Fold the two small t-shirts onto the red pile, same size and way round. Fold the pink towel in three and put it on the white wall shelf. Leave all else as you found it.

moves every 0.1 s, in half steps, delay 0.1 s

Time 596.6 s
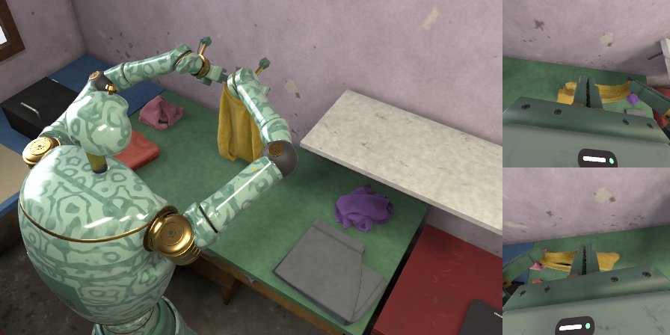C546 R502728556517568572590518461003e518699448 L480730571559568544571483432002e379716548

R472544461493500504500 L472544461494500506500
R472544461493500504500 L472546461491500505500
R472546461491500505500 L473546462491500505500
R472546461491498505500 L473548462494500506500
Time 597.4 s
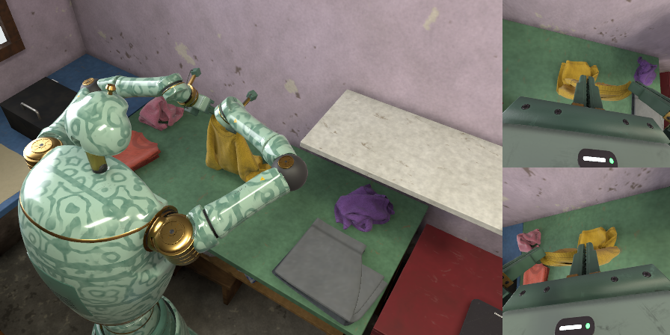C546 R490749538512576564589521459003e524705442 L468751553553576537572481434002e370725551

R473548462491500505500e506510494 L475548462492500507500
R473546462493500504500e508516493 L475548462494500506500
R474546460493500504500e505514496 L475546462493500504500
R472548461490500508500 L473548462490500508500
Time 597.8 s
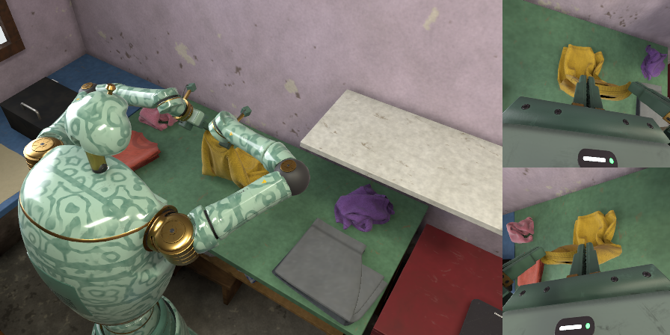C546 R484760530509580560588522458003e525708441 L462761545551580532573480435002e367730551

R473548462486498509500 L473548462487500511500
R475550462484498509500 L475550462485500511500
R475548462485500511500 L475550462486500509500
R472550461485500511500 L475550462486500509500
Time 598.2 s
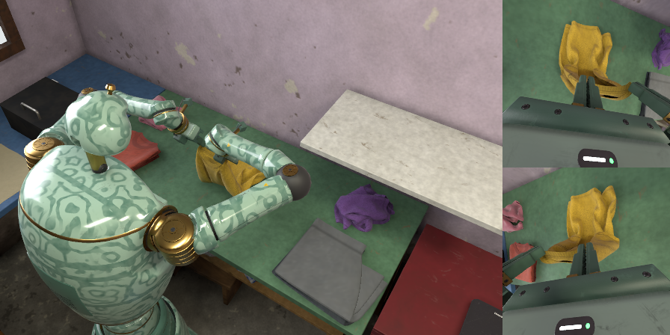C546 R479771522504585552587523456003e526712441 L457773537545586525575479437002e366735551

R472550461484500509500 L473550462485500511500
R473550462484500509500 L475550462485502511500
R473550462487500511500 L476550464484500509500
R473548462487500511500 L474550464484500509500
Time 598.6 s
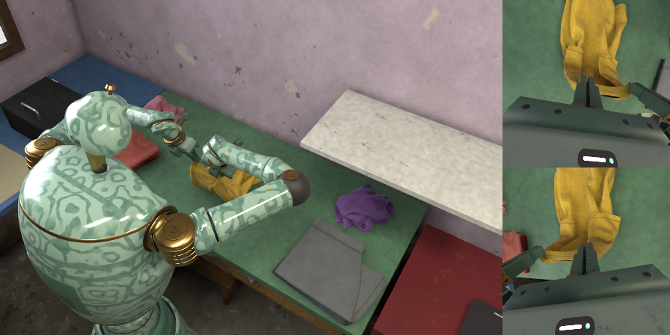C546 R473782513497591542585524453003e527718441 L451784528539591514576478439002e364741550

R475548462484500509500 L473550462487500511500
R473550462484500509500e499522504 L475550462487500511500
R472550461485500511500 L475550462484500509500
R472546461487500511500 L473548462484500509500
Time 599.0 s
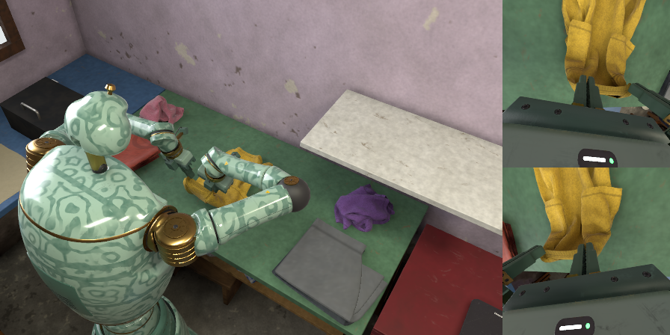C546 R467794505490595531583525450003e527724442 L445795520531595504578477442002e363748548

R474546460486500509500 L472548461487500511500
R474546460488500508500 L472546461488500508500
R472546461490500508500 L475546462491500505500
R472544461 L473546462495500504500
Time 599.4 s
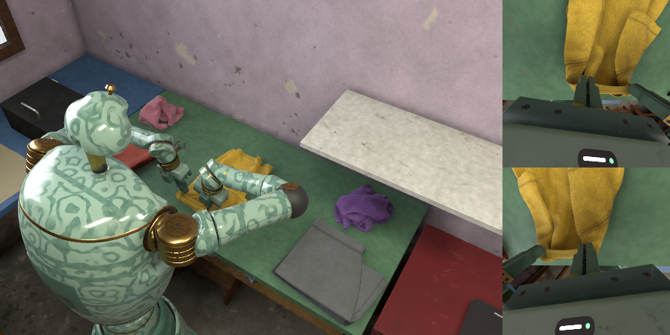C546 R462804496483596521581526447003e526732442 L439806511525597494579476444002e360755546

R473542462497498503500 L473542462497500503500
R476538464 L476538466497500503500
R479532469496500501500 L480534471
R484524476 L484526476498500501500
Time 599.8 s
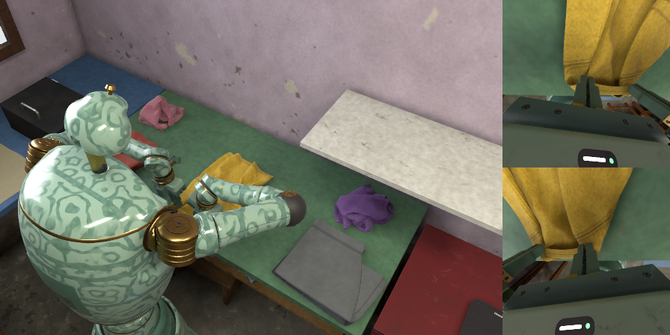C546 R456814488481596518581526447003e525739441 L434816503522597490580476445002e358761543

R488516483 L489516485
R495508491 L493508492
R499502496e501496502
hold
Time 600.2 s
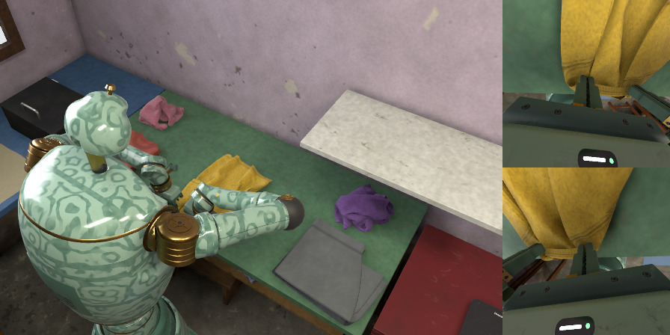C546 R453818484480597517581526447003e525743441 L431820500522597490580476445002e357764541

hold
hold
hold
R501500502
hold
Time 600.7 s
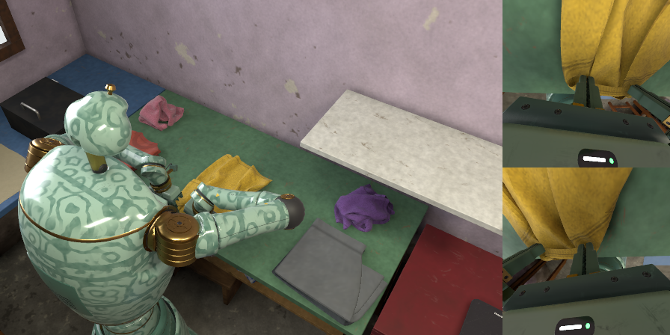C546 R454818484480597517581526447003e525742442 L431820500522597489580476445002e356764541

hold
hold
R500500500500500500519 L499498498500500500519
hold
L500500500
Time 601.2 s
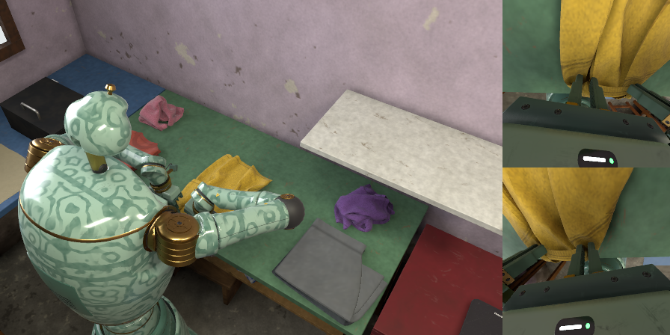C546 R454818485480597517581526447021e525742442 L431820500522597489580476445021e357764541

hold
hold
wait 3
R499482496500500500504 L496482499500500500505
R501464491500500500511 L492464501500500500512
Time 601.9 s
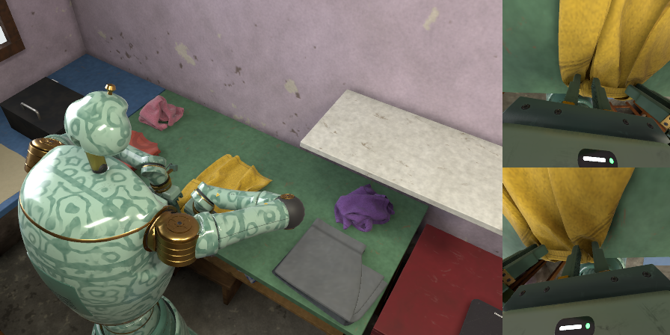C546 R454818485480597517581526447022e525742442 L431819500522597489580476445023e357764541

R507448489 L488450502
R512440492 L489440506501500502500
R521442501497500497500 L493438517501500504500
R532446508496500495503 L497440528504500505500
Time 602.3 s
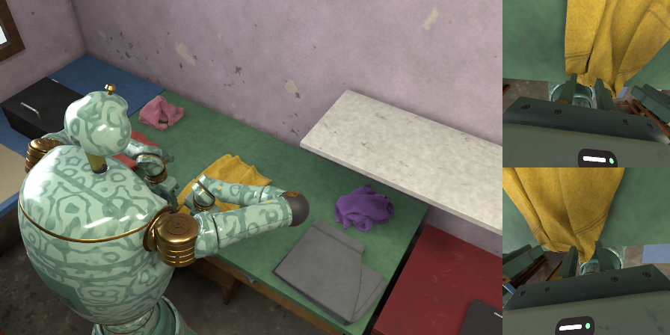C546 R456806483481597517581525447033e527735439 L429808501521597490580477445033e356759544

R540450519496500495500e508450491 L501446542504500505500
R548454526496500495500 L507448553502500506504
R553456535496500493500 L510450564502500506500
R557458538496502493503 L516452568504500505500
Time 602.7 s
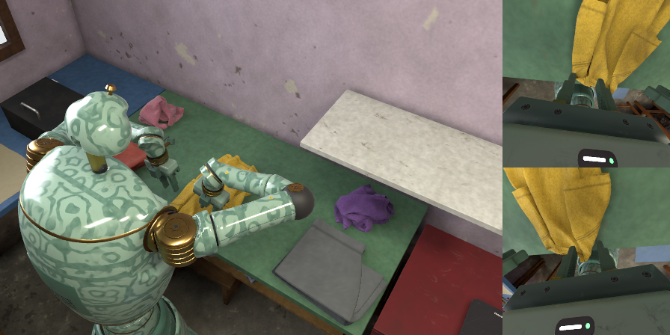C546 R465795488485598514582521446036e529725437 L430796511518598492581481445037e356749548

R559462540496502495500 L518456568504500505500
R559464540496500495500 L520460567503500503500
R557466540498500492500 L520462563503500503500
R553468540 L522464560505500503503
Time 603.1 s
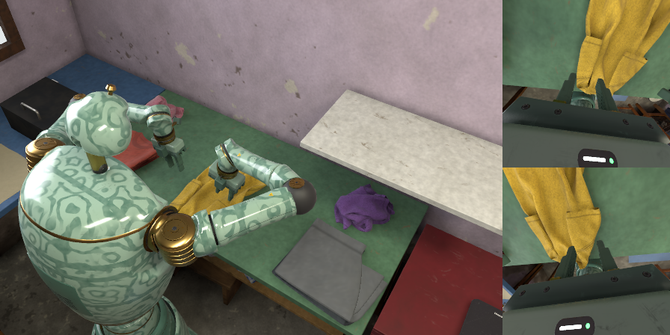C546 R478787497489599511582516445039e529718435 L434787527514599494582485444037e357740550

R552470538500500494500 L525468557505500503500
R552472538500500494500 L525470557505500503500
R553472542500500494500 L525472559506500500500
R554474543500500494503 L528472560506500500500
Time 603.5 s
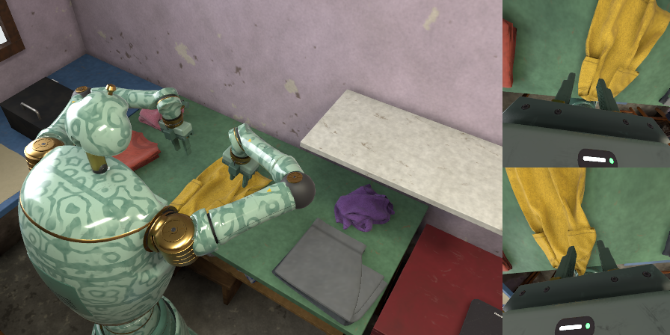C546 R490780506493599511583512445039e528714436 L439780540512599497582489444040e361733551

R555476545502500493500 L530474562504498501500
R555478545 L532476559504498501500
R549480541501502496500 L528480554506500500500
R543484536501502496500 L526486546506500500500
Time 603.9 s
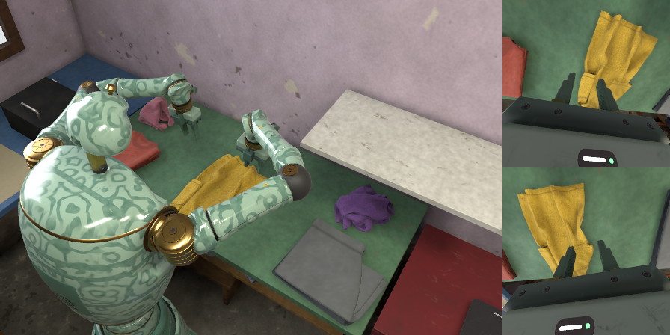C546 R502775516496599511583509445042e526711440 L446775553511599500582491444040e367728551

R532490527501500496500 L520490536504500501500
R521494519501500496500 L514492525
R509496510 L506496513
L501498502
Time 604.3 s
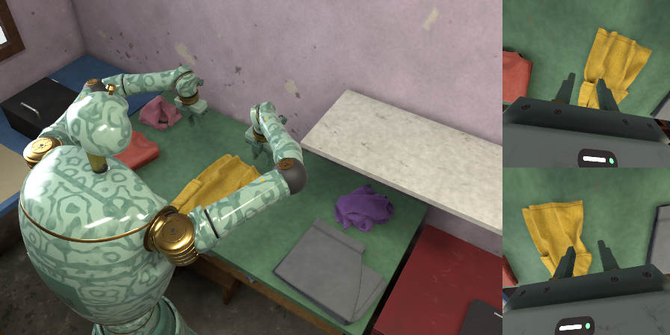C546 R508773522499599511583507445042e524710444 L450773561510599503582493444040e373725550

hold
hold
L500500500
R500508500 L500510500
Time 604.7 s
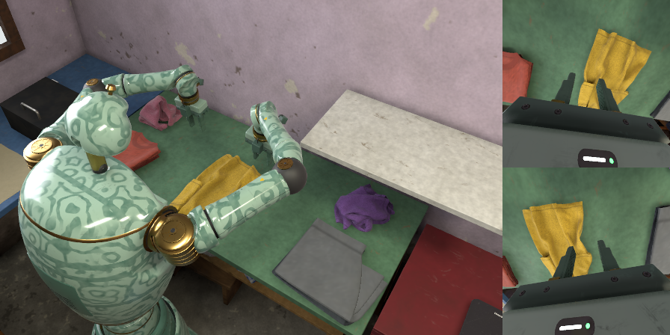C546 R508773522499599511583507445042e524710445 L450773561511599503582493444040e373725550

R500524500e505522503 L500524500e502516506
R500538500e511542503 L500538500e499526511
R503550501498500501500e514552504 L501548502e500536513
R500546500e512548505 L500546500e500536513
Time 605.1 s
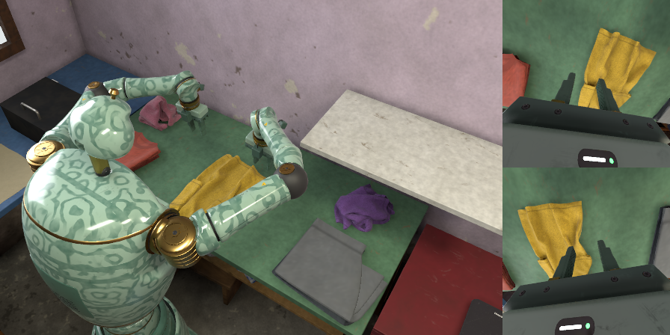C546 R508780522499599511583507445042e525715445 L450780561510599503582493444040e373728551

R497538499e513544502 L499540498500500500500e500534513
R499538498e513544502 L499538498e502536512
R500538500e513544502 L500536500e502536512
R500534500e513542502 L500534500e500534513
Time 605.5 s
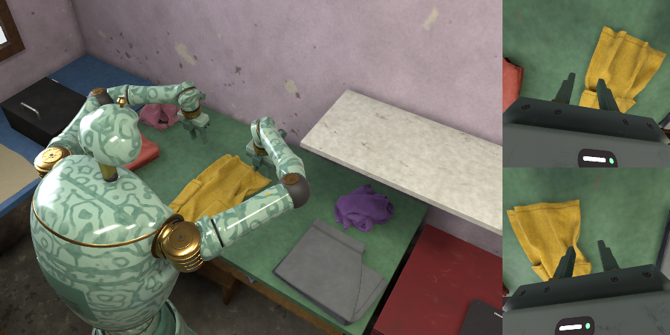C546 R508790522499599510583507444042e528726446 L450790561510599503582493444040e373737554

R499534498e513542502 L497536499e500534513
R497532499e513538502 L497530499e500532513
R498532501e513540502 L499532498e501532515
R497536499e516546503 L499538498e501536515
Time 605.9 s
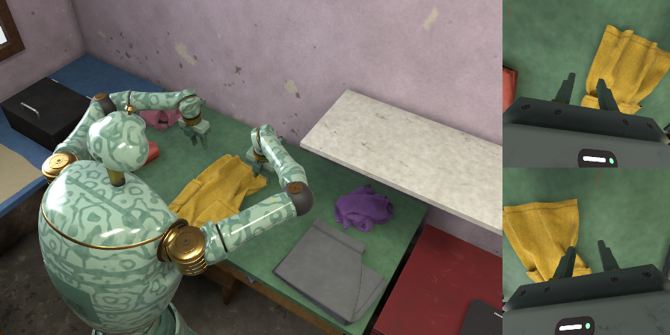C546 R508797522499599511583507444042e530735447 L450797561510599503582493444040e372744557

R499532498e515546501 L499532498e501534515
R499518498502500499500e515538499 L499518498e501526515
Re508520499 L497502499
R499498498
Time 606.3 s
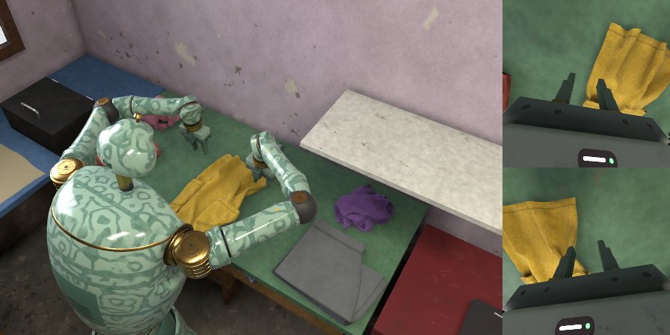C546 R508803522499599511583507444042e534745447 L450803561510599503582493444040e372751560

hold
hold
R500502500
R501500502 L502502499
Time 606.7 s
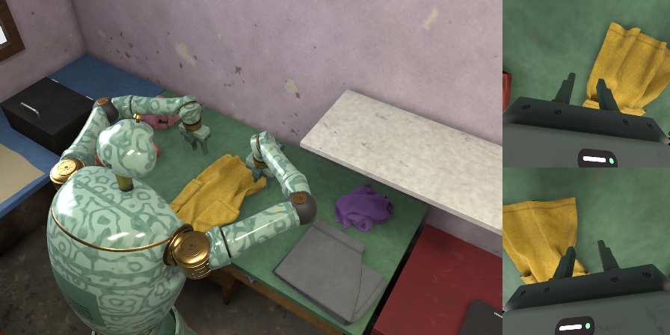C546 R508803522499599511583507445042e534745447 L450803561510599503582493444040e372751560

R501498510 L514500504502500499500
R502500520501502497496 L526500510504500501497
R505506534501504496500 L542504518504500501500
R505508542501504496500 L552508523506500500500
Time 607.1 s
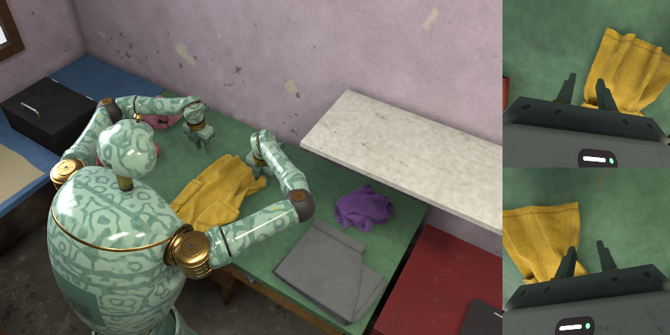C546 R509803525500599512582506444038e533745449 L455803563510599505582494443037e376751560

R505510542503504495500 L552512523506502500500
R504512539503504495496 L547514521506502500496
R504516532503502495500 L542518520508502499500
R504518530502502493500 L540522519508500499500
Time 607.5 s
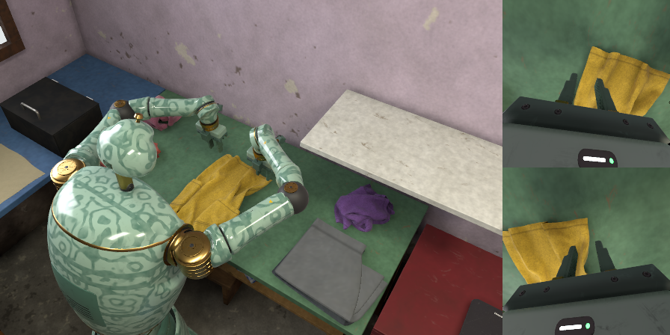C546 R510806534504599512581504441034e529746457 L466806568509599509582497442033e387751557

R505520528502504493500 L534524514506500498500
R503522522503504495497 L529524512506502498497
R501526516503504497500 L525528511506502500500
R502528514503502497500 L521530508
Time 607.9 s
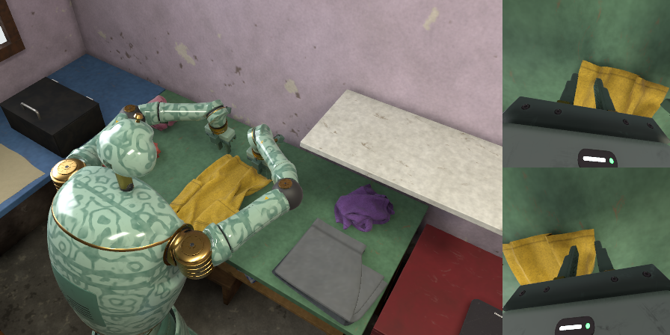C546 R511811540508599513579502439031e525749463 L473812571510599513581500441030e395754554

R501532510 L514534506
R500534506 L509534503502500499500
R501528504 L507528502
R500520500 L504520499
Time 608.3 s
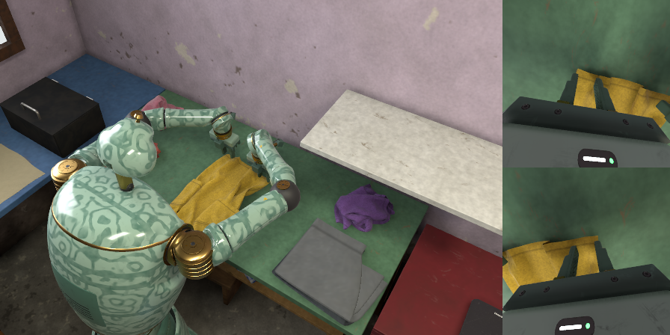C546 R511818543509599514579501439031e524753465 L476820573509599514581501441030e400758552

L499510498
R497502499
L500498500
hold
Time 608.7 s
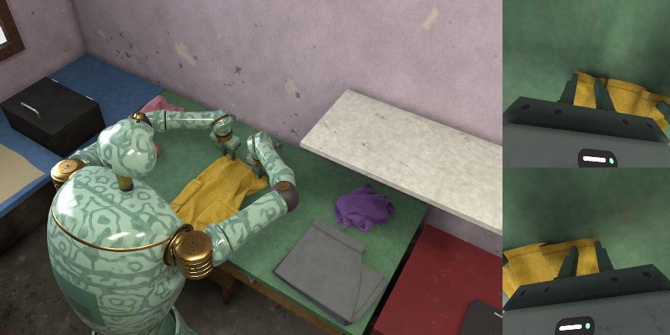C546 R511820543509599515579502439031e524755465 L476822573509598515581501441030e400760551

hold
R500498500
hold
R500500500 L500500500
R499502498 L500502500
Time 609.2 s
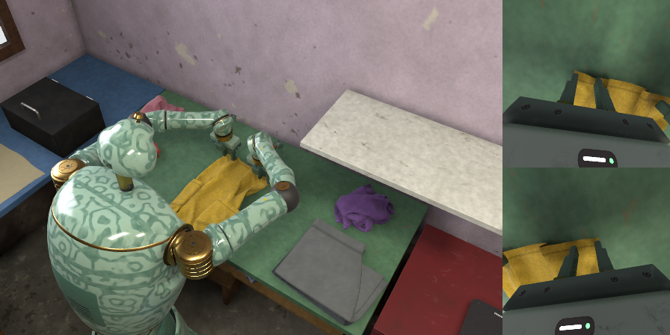C546 R511820543509599514579502439031e524755465 L477822573509598515581501441030e401760551

R499504498 L499504498
R500504500 L499504498
R500504500 L498504501
hold
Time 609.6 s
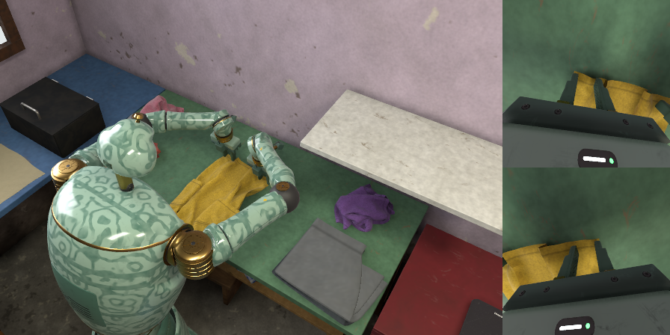C546 R511821543509599515579502439031e524755465 L477823573510598515581501441030e401761551

R500504500 L500504500
hold
L500502500
R500504500500500500492 L500502500500500500493
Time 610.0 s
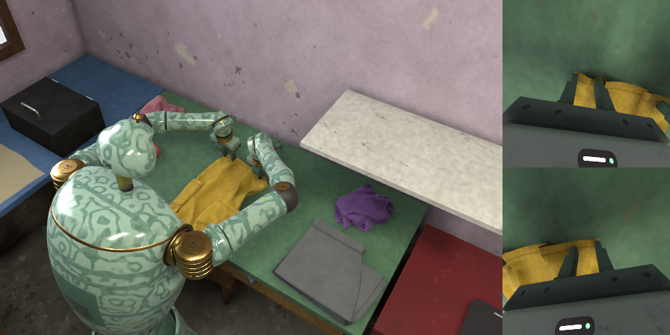C546 R511821543509598515579502439031e523755465 L477823573510598515581501441030e401761551

L500504500
hold
R500502500500500500503
R500502500500500500497 L498504501500500500497
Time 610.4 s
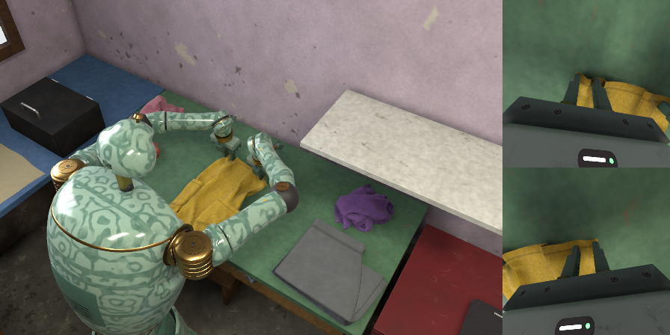C546 R511821543509598515579501439023e523755465 L477823573510598514581500441023e401761551

R500504500
L498502501
hold
R499504498500500500494 L500504500501500502494
hold
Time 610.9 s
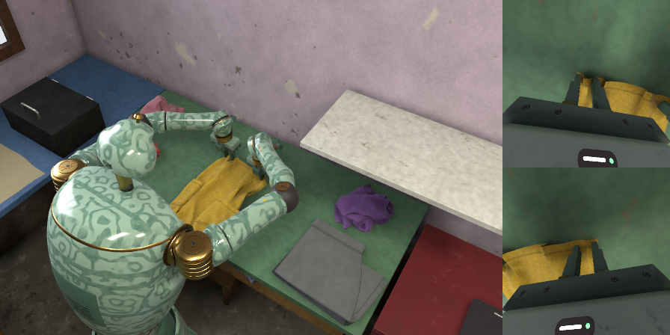C546 R511821543509598515579501439020e523755465 L477823573510598514581500441021e400761551

R500504500500500500496 L498504501501500502496
hold
R498504501498500501494 L498502501500500500494
R500504500498500501494 L498504501500498500494
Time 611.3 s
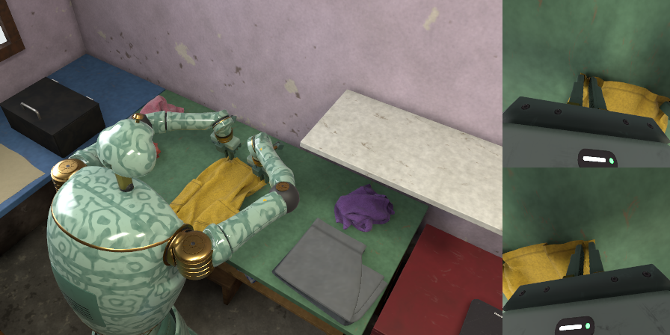C546 R511821543510598515579502439011e523755465 L477823573510598514581501441011e401761551

hold
hold
hold
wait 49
R501498497502498499500 L487498504499500498500
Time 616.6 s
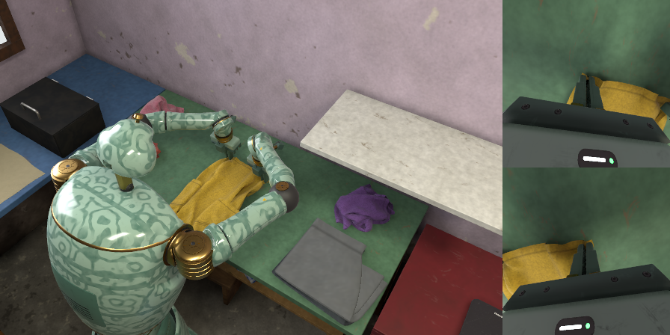C546 R511821543509599514579501439003e523755465 L477823573510598514581500442004e401761551

R503490497504496501500 L470490510499500496500
R505478496507494502500 L455478510500500494500
R504468494508492504500 L446468509499500492500
R502464493508492504500 L447462507497500490500
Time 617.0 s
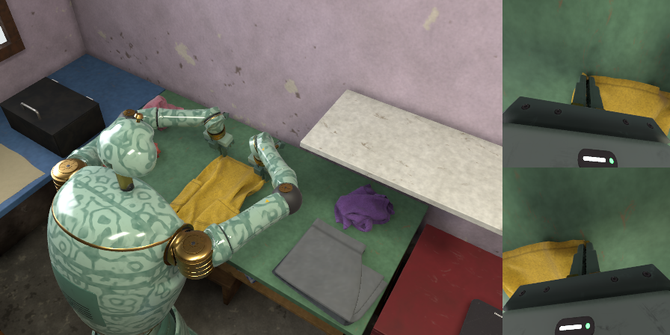C546 R512818542508598518581504442003e525754463 L469820575514598514581497442004e392760555

R500462494508492504500 L456460502497498490500
R497458490509494503500 L466458492499500492500
R493452483511496501500 L472454486501502489500
R488450477513498500500 L475450481503502489500
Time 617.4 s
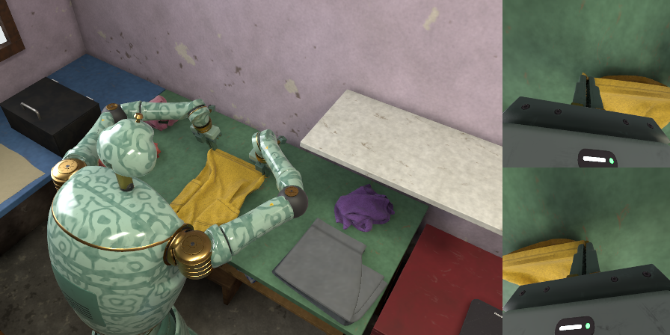C546 R512809541504597525584510447003e529751458 L461811575521597513581490442004e378757560

R484446471513498502500 L474446477503502489500
R485444467511498503500 L474442473503502489500
R484442463511498501500 L475442468503502491500
R481440460511498501500 L477442468503504491500
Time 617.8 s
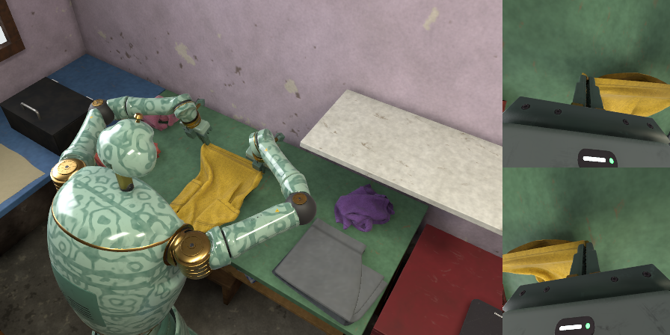C546 R509797534503594534585516450003e534747449 L455799569531594516579484440004e367754561

R480440458511498503500 L477442468503504489500
R481440462511498503500 L477440468503502489500
R482442464511498501500 L477442468503502489500
R483442466510498499500 L477444469503502491500
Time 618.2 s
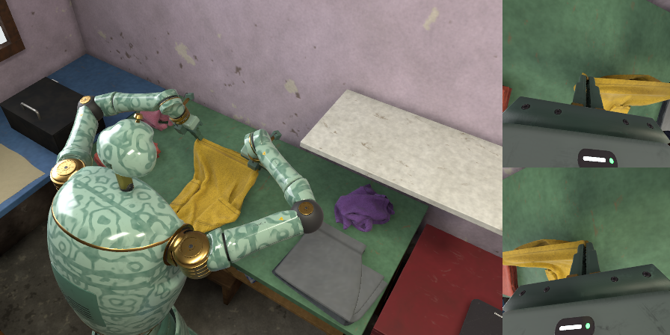C546 R504784526501590543585522453003e537743439 L450786562539590517576479438004e359750561

R483444468510496499500 L476444472504502492500
R483444468510496499500 L476442472506504492500
R483444468508498499500 L478444471506504492500
R482444470508498499500 L479444473504502492500
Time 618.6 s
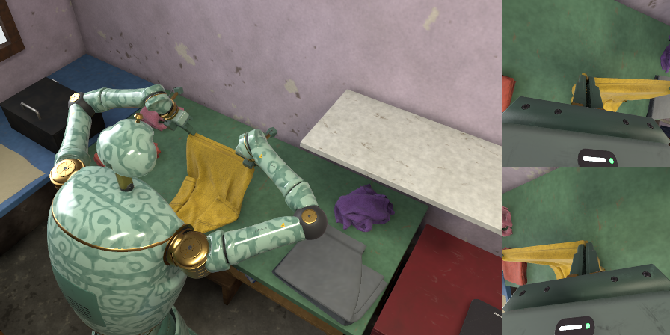C546 R501772518500586551587525457003e538739431 L446773556547586520572476435004e353746560

R482444470510498497500 L479444473504502492500
R482442470510498497500 L478442471506504492500
R481442468510498499500 L477442469506504492500
R481442468510498499500 L477442469505502490500
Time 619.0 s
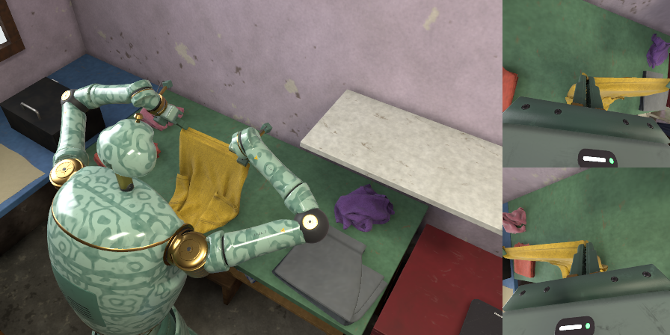C546 R496759512501582557588527461003e538735425 L441761549553582522569473433004e348741559

R480442471510498499500 L480444471505502490500
R480442471510498497500e494474477 L480444471506504492500
R480444471510496497500 L479442469506504492500
R479442469510496499500 L479442467506502492500
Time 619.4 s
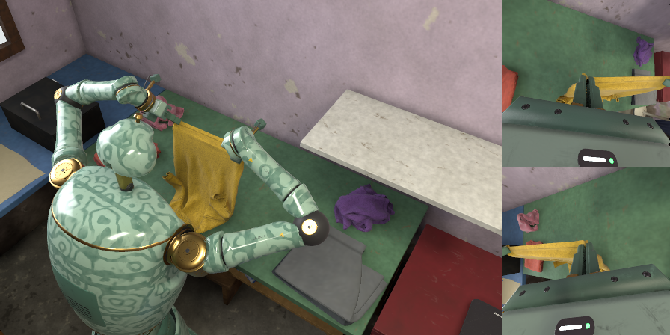C546 R492747506501577564589529465003e537731420 L437749543559577524565471430004e345737557

R478442471510498499500 L479444469504502492500
R481448475508498499500 L483448472504502492500
R482454476508498498500 L484454476504502492500
R488464483506498498500 L488464483503502495500
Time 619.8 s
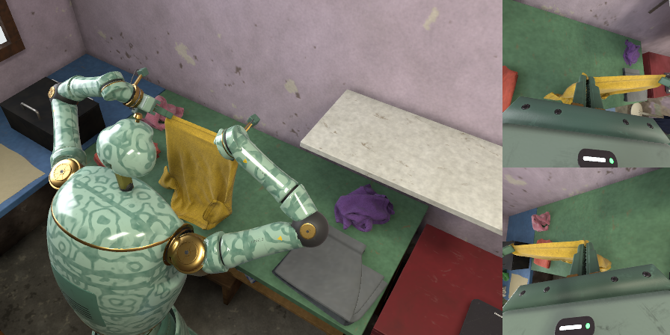C546 R487736500499572570590531469003e536727417 L433737536565572526563470428004e343731555

R492476488504500501500 L492476488501502497500
R496488495 L496486493
R499496498500500500500 L499494498
L500498500
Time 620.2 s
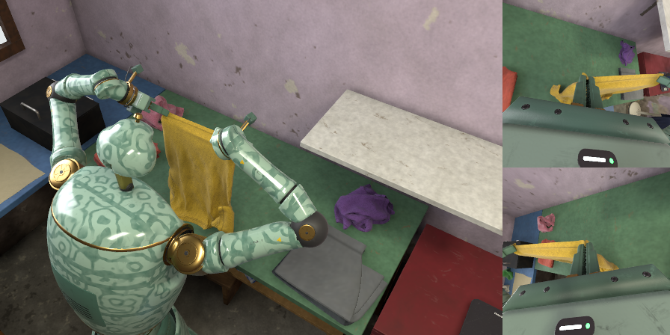C546 R486732497499570572590531471003e535725415 L432733534566570526561469427004e342729554

hold
hold
hold
hold
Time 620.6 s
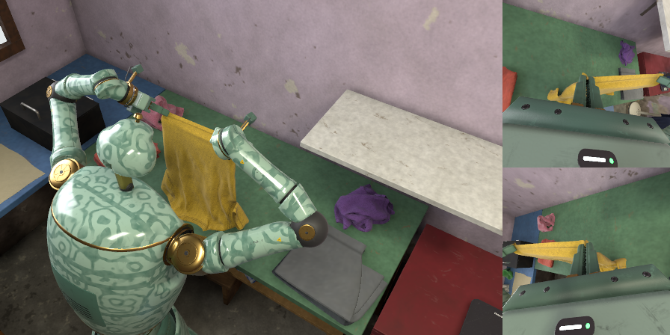C546 R486731497499570572590531471003e535725415 L432733534566570526561469427004e342729554

hold
hold
hold
hold
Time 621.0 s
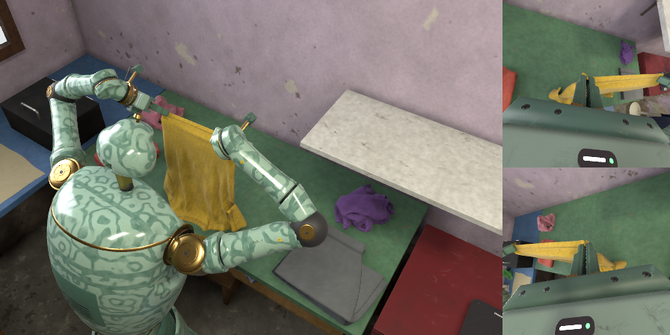C546 R486731497499570572590531471003e535725415 L432733534566570526561469427004e342729554

hold
hold
hold
hold
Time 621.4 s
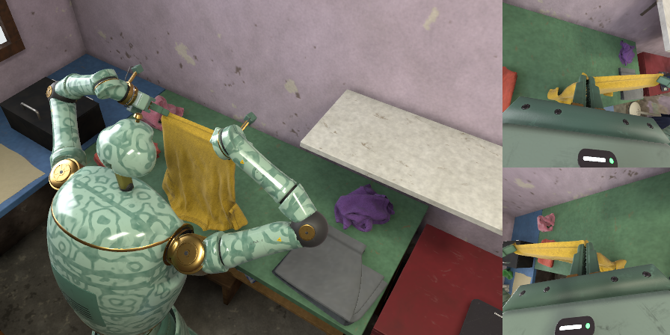C546 R486731497499570572590531471003e535725415 L432733534566570526561469427004e342729554

hold
hold
hold
hold
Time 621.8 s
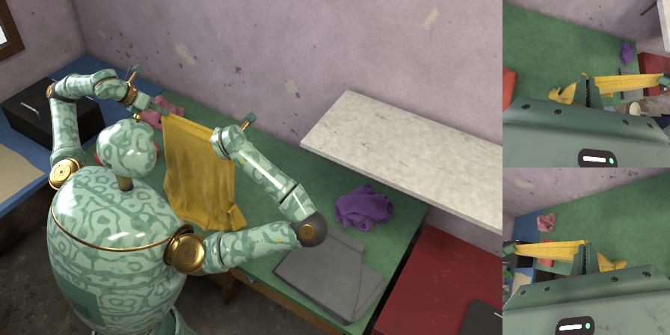C546 R486731497499570572590531471003e535725415 L432733534566570526561469427004e342729554

hold
hold
hold
hold
